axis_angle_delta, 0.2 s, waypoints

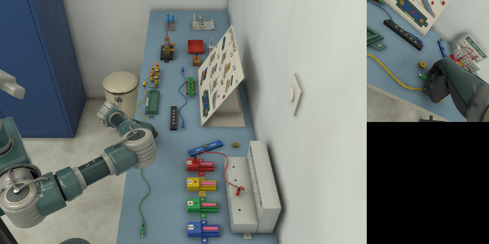R 542 92 -2, 13 -8 -99, 84 -53 15, 0, tips 18 37 105, 19 56 108, 6 43 67, -10 40 59, -21 40 54. Base. Camera 137 -803 1040, 39 61 -69, 84 -54 1

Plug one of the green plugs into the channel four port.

position: 0.0 0.0 0.1; rotation: -0.87 0.13 -0.47 0.1; thumb: 0.5 2.7 -2.1; index: 0.7 -2.9 -2.5; middle: 0.0 0.0 -0.2; ring: 0.0 0.1 -0.2; little: 0.0 0.0 -0.2
base: 0.0 0.0 0.0
